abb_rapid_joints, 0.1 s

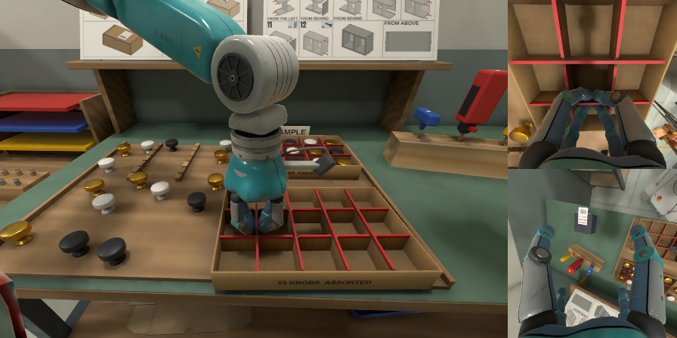R joints 130 21 -95 58 -69 104 147, 496 -43 449, 24 -34 -91, 4 94 -34, 126, tips 0 -73 123, 72 0 123, 0 72 123, -72 0 123. L joints 73 53 -94 123 -108 67 -10, 332 187 39, -2 -2 -100, -13 -99 3, 3, tips 0 8 122, 8 0 122, 0 -8 122, -8 0 123. Torso joints 469. Base. Head 37 32. Camera 148 54 284, 68 51 -53, 60 -80 0
T_ROB_R: MoveAbsJ [130.4,21.4,-94.9,58.3,-68.8,103.6,146.8], vmax, fine, tool0;
T_ROB_R: g_MoveTo 126.1;
T_ROB_R: Set_thumb [0.0,-72.6,123.2];
T_ROB_R: Set_index [72.4,0.0,123.3];
T_ROB_R: Set_middle [0.0,72.4,123.3];
T_ROB_R: Set_ring [-72.4,0.0,123.3];
T_ROB_L: MoveAbsJ [73.3,53.4,-94.4,123.0,-108.4,67.0,-9.8], vmax, fine, tool0;
T_ROB_L: g_MoveTo 3.2;
T_ROB_L: Set_thumb [0.0,8.2,122.4];
T_ROB_L: Set_index [8.4,0.0,122.4];
T_ROB_L: Set_middle [0.0,-8.5,122.2];
T_ROB_L: Set_ring [-8.3,0.0,122.6];
Set_torso [469.4];
Set_base [0.0,0.0,0.0];
Set_head [37.0,32.1];

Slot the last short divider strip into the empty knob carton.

T_ROB_L: MoveAbsJ [73.3,53.4,-94.4,123.0,-108.5,66.9,-9.8], vmax, fine, tool0;
T_ROB_L: g_MoveTo 2.1;
T_ROB_L: Set_thumb [0.0,9.2,122.4];
T_ROB_L: Set_index [9.4,0.0,122.4];
T_ROB_L: Set_middle [0.0,-9.5,122.2];
T_ROB_L: Set_ring [-9.3,0.0,122.6];
Set_base [-0.3,0.0,0.0];
